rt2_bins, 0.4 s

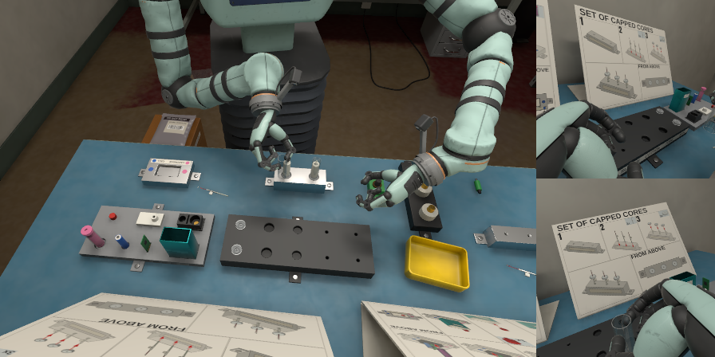R 445 -21 142, 66 50 -55, 61 -79 1, 7, tips 15 24 91, 15 52 92, 5 36 58. L 497 119 107, -42 -71 -56, -86 50 1, 16, tips 14 -19 90, 14 -59 92, 5 -36 62. Camera 818 -95 618, -59 7 -81, 12 99 -1

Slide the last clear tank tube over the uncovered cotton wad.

0 92 142 131 128 128 128 241 128 128 128 128 128 128 128 128 128 128 128 128 128 128 128 204 128 128 128 128 128 128 128 128 128
